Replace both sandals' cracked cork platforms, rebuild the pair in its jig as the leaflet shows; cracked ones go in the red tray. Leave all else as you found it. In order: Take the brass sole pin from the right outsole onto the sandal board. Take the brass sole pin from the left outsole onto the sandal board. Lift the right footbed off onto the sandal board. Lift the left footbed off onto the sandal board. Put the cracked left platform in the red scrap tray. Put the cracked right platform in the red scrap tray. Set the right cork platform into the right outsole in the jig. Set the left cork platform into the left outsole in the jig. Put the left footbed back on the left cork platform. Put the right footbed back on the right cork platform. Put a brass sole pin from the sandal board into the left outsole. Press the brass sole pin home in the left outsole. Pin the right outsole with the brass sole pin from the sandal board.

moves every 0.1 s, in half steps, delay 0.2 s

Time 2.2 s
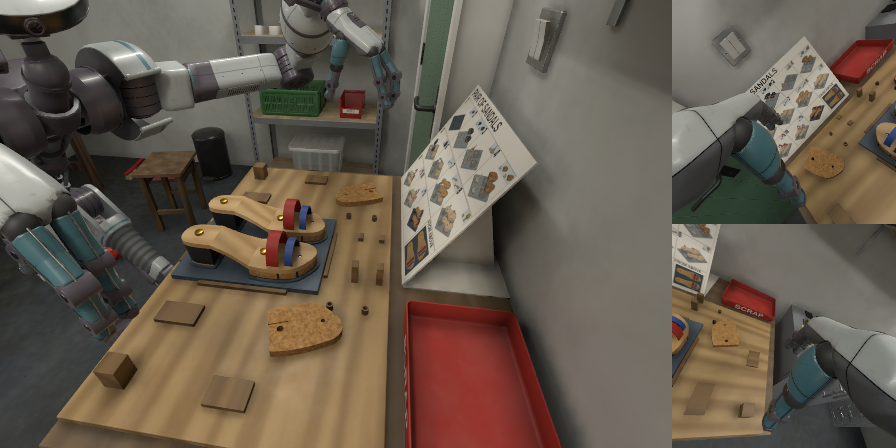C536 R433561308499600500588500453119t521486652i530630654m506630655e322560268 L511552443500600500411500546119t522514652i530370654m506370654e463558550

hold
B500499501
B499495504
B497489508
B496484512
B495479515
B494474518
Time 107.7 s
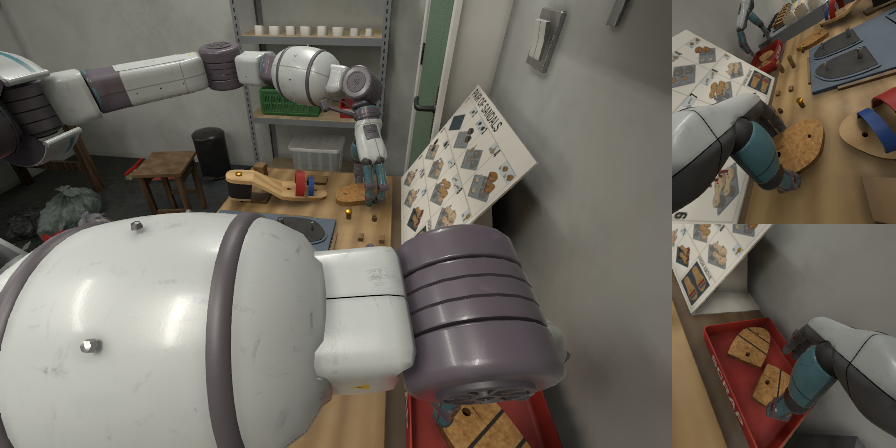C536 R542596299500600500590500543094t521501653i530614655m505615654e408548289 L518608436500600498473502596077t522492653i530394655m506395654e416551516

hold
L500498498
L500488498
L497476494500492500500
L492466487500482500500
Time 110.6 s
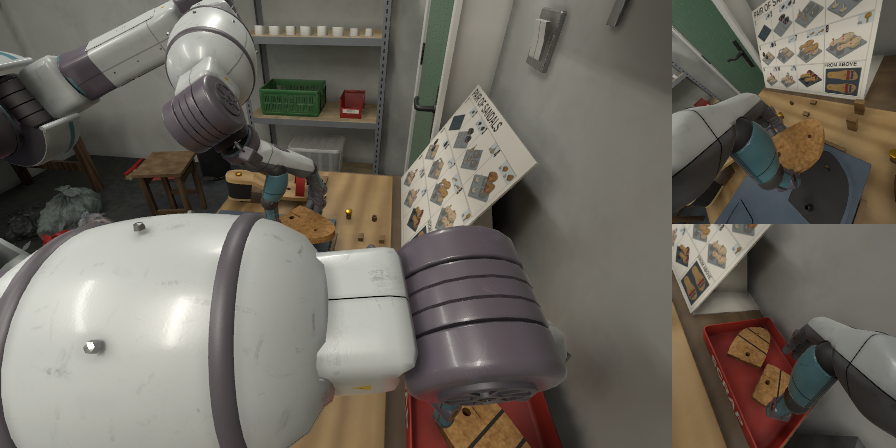C536 R542596299500600500590500543094t521501653i530614655m505615654e408548289 L479592382505600498435502424077t521492653i529394655m506395654e428513470

L467512453501446504500e505494407
L472516460500454502500e497486421
L479514473500466502500e493482440
L490508488
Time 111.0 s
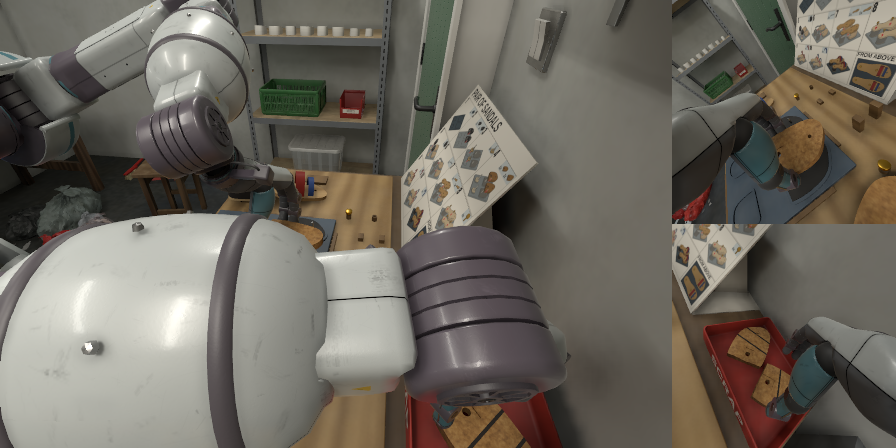C536 R542596299500600500590500543094t521501653i530614655m505615654e408548289 L471593371506600500470502405077t521492653i529394655m506395654e430512451

hold
hold
L500500500
hold
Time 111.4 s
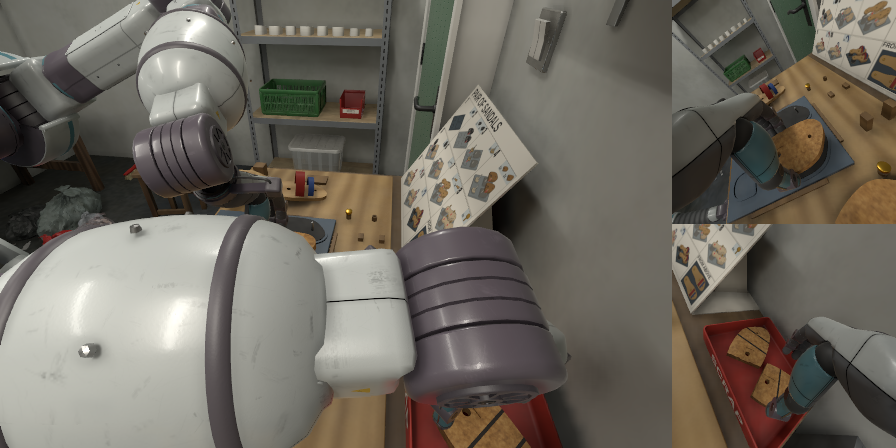C536 R542596299500600500590500543094t521501653i530614655m505615654e408548289 L469595368505600501484502401077t521492653i529394655m506395654e429510443

L498502498500500498500
L498506500498500498500
L498508502497500496500
L501508504
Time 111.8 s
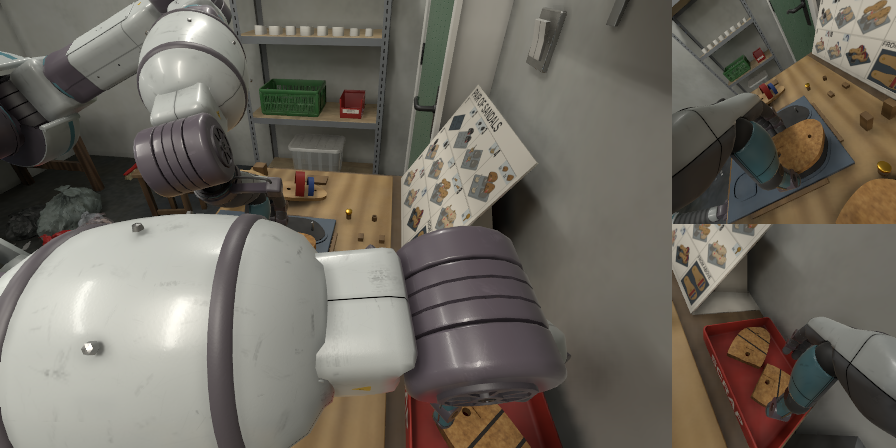C536 R542596299500600500590500543094t521501653i530614655m505615654e408548289 L469595368505600501484502401077t521492653i529394655m506395654e429510443

L500506502498500498500
L500504500
hold
L500502500
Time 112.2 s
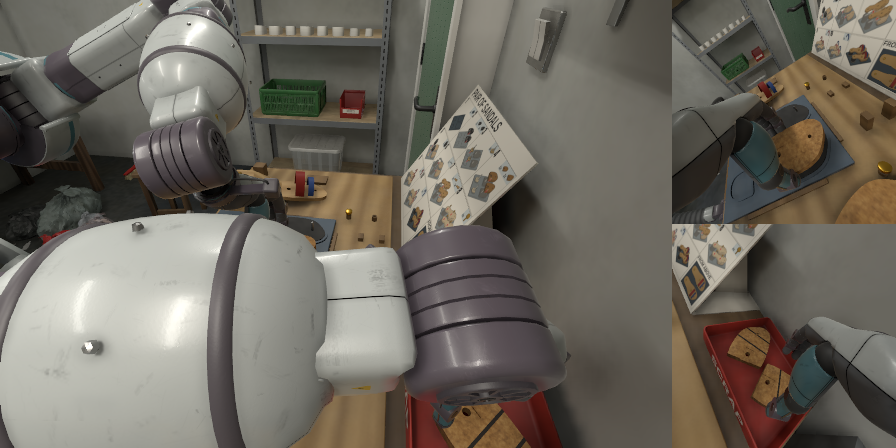C536 R542596299500600500590500543094t521501653i530614655m505615654e408548289 L469597368507600499484500401077t521492653i529394655m506395654e429510444

hold
hold
hold
hold
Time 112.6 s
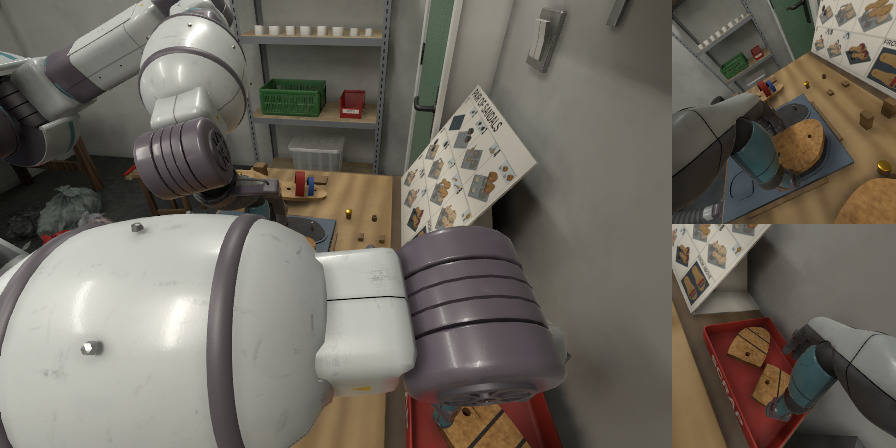C536 R542596299500600500590500543094t521501653i530614655m505615654e408548289 L469597368507600499484500401077t521492653i529394655m506395654e429511444

L500502502
L500506502502500500500t503446488
L500510502
L500510500500500502500
L500510500501500504500
L502512500501500506500
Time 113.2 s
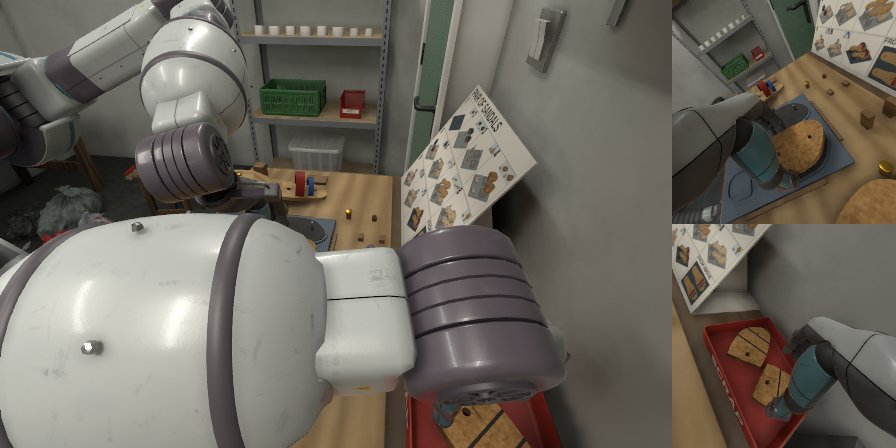C536 R542596299500600500590500543094t521501653i530614655m505615654e408548289 L469598369507600500484501401077t521492653i529394655m506395654e430511444

L502516498
L500516498
L500514500
L500512500
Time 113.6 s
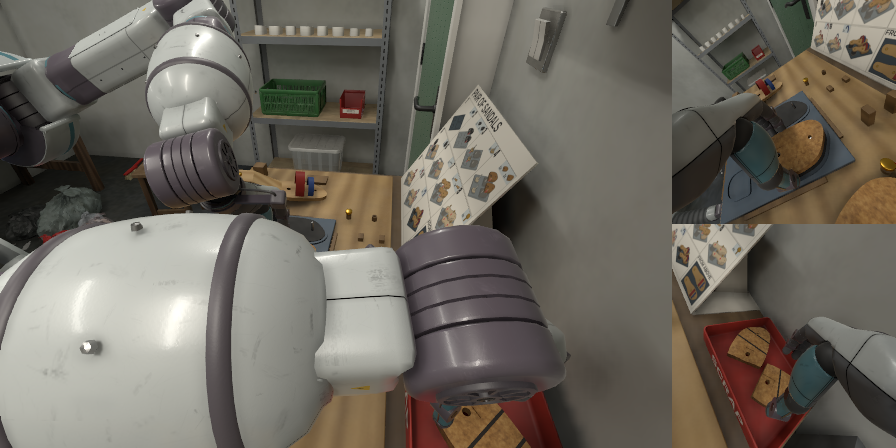C536 R542596299500600500590500543094t521501653i530614655m505615654e408548289 L469600368504600500484501401077t520492653i529394655m506395654e430513444

L500514500
L500516500
L500518500
L500518500
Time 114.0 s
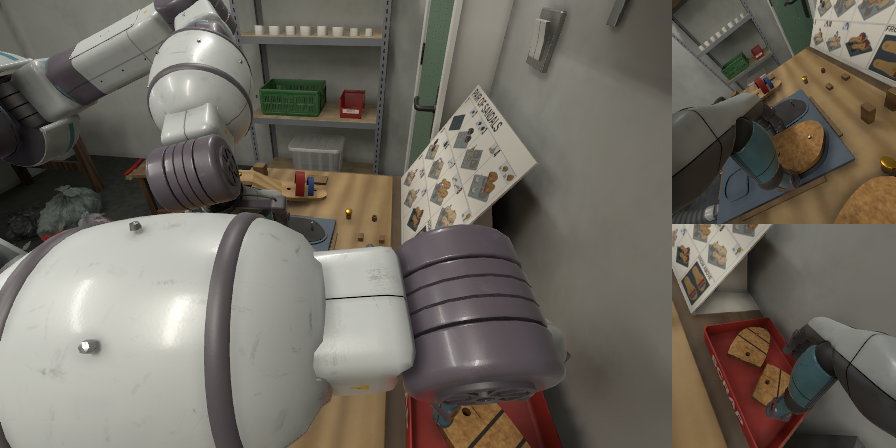C536 R542596299500600500590500543094t521501653i530614655m505615654e408548289 L469602368504600500484501401077t520492653i529394655m506395654e431514443

L498518500
L500516500
L500516500500502502500
hold
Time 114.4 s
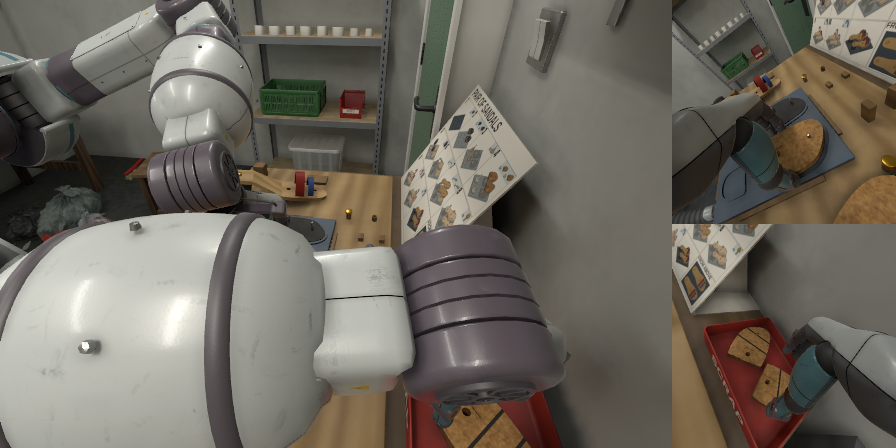C536 R542596299500600500590500543094t521501653i530614655m505615654e408548289 L469604369504600500484501401077t520492653i530394654m506395654e431515443

L502502500500500500500
Lt505446488
L500502500
hold
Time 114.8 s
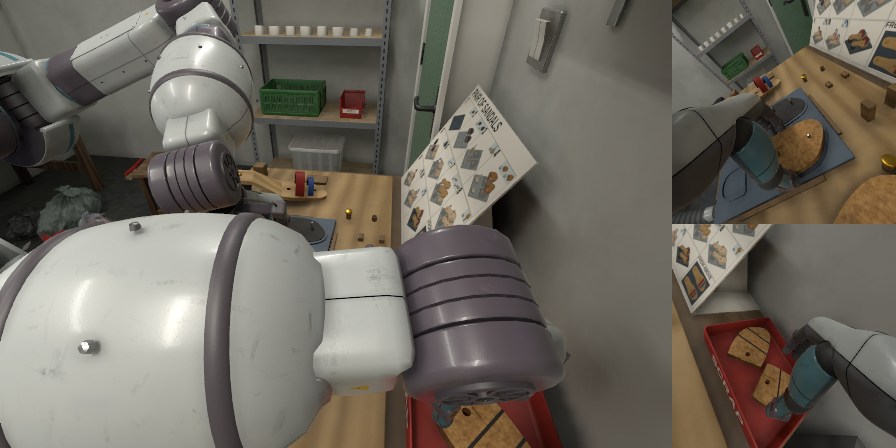C536 R542596299500600500590500543094t521501653i530614655m505615654e408548289 L469604368504600500484501401077t520492653i529394655m506395654e431515443

hold
hold
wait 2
R479502510500488500500i500501500m500501500 Lt505452491i500531496m500516497
R457504522500474500500 Lt502477498i500514499m500507499
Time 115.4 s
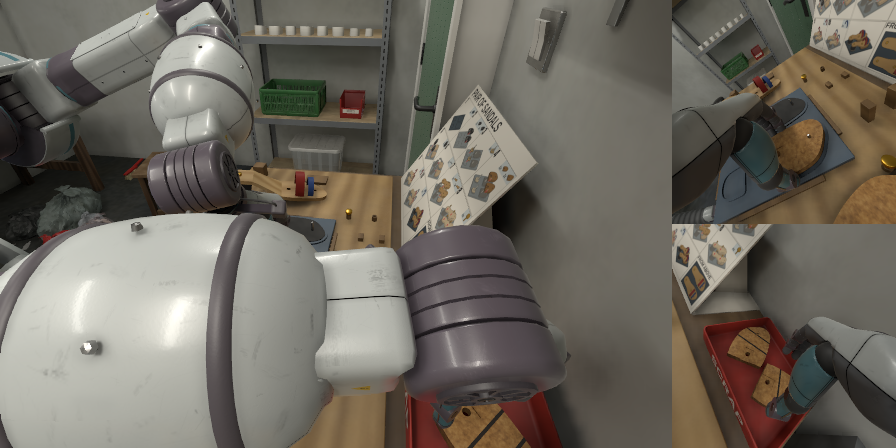C536 R542596299500600500590500543094t521501653i530614655m505615654e408548289 L469604369504600500484501401077t520492653i529394655m506395654e431515443

R435504531500462500500 Lt499500500i499500500m501500500
R424502539502456500500 Lt500501500i500499500m500499500
R415504545502450500500e461510436 L500500500
R409504548502446502500e466510447 L500500500i500499500m500499500
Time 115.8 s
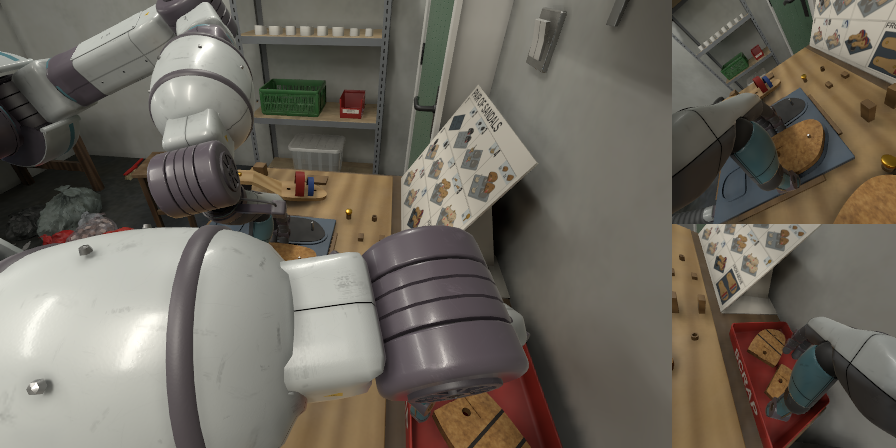C536 R533597304501600499581500559094t521501653i530615655m505616654e403549280 L469604369504600500484501401080t520494653i529393654m506394654e431515443

R407504548502444502500e469512457 Lt500501500i500499500m500498500
R405504548503444504500e475514466 Lt500504500i500495500m500494500
R407504548502444502500e480516471 L500494500t501507500i500492500m500492500
R405508548503444504500e483518477 L500492500500502500500t501504500i500494500m500495500
